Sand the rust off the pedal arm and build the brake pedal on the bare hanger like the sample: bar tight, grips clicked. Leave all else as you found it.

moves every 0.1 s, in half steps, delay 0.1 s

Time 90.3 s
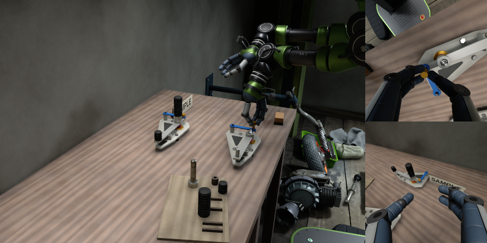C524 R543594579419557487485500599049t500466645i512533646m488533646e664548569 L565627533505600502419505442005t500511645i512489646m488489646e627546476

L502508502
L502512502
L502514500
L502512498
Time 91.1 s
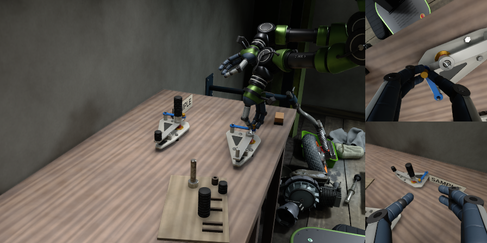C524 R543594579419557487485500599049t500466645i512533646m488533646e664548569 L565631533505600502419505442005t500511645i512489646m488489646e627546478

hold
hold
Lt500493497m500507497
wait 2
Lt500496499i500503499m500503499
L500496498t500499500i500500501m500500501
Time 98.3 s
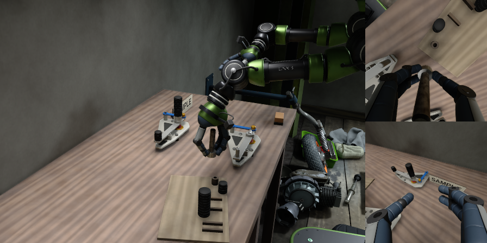C524 R543594578419557487485500599049t500466645i512533646m488533646e664548569 L524625478500600500413500451019t500519645i512482647m488482647e621546466

L585486602500458498500
L585486602500458498500
L585486602502458498500
L585488602502458498500
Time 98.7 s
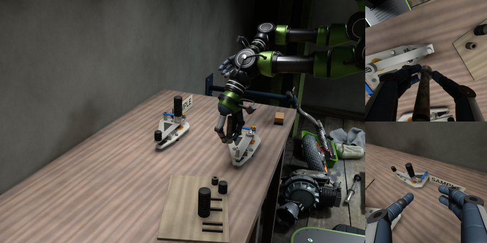C524 R543594578419557487485500599049t500466645i512533646m488533646e664548569 L539623496500600499429499430019t500519645i512482647m488482647e626547468

L583486602502458498500
L577488594500462498500
L566492581500468498500
L549504561500476498500
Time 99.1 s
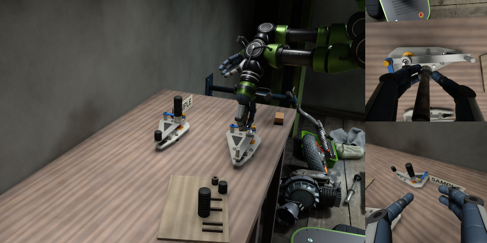C524 R543594578419557487485500599049t500466645i512533646m488533646e664548569 L555620516499600499451499413019t500519645i512482647m488482647e626546474

L530516538502484498500
L515520517
hold
hold
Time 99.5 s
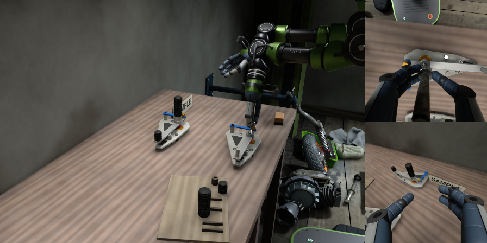C524 R543595579419557487485500599049t500466645i512533646m488533646e664548569 L560623522500600499459499409019t500519645i512482647m488482647e625546477

hold
hold
hold
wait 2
L502504498
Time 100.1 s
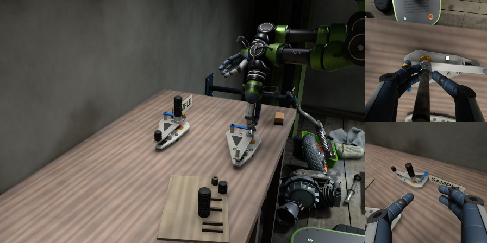C524 R543594579419557487485500599049t500466645i512533646m488533646e664548569 L561623522500600500459500409019t500519645i512482647m488482647e625546477

L502512498
L502516500
L500516500
L500514500
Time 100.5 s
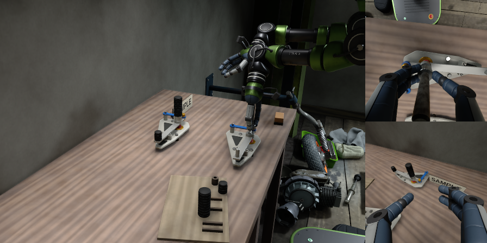C524 R543594578419557487485500599049t500466645i512533646m488533646e664548569 L561625522500600500459500409019t500519645i512482647m488482647e624546477

L502514498
hold
hold
hold
